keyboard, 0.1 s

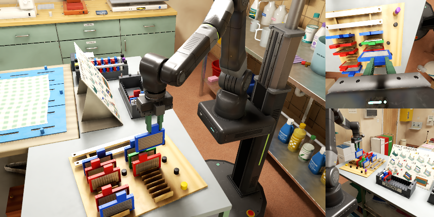R -14 583 733, 0 100 0, 89 0 45, 29. Base. Camera 1630, 2 57 82, 100 -3 0

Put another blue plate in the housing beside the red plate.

> a4 w28 e1 x29
